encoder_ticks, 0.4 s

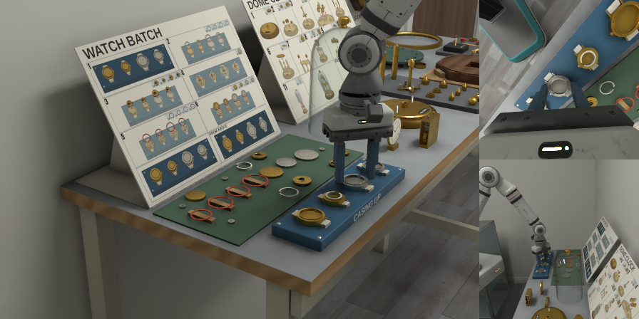R joints -36 29 122 0 30 62, 413 259 47, -1 0 -100, 44 90 -1, 46. Torso joints 530. Camera -326 1073 565, 73 -55 -41, -61 -80 -1
1636,2373,3435,2049,2390,2755,46,530

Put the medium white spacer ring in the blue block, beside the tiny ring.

1626,2370,3373,2051,2455,2541,43,530
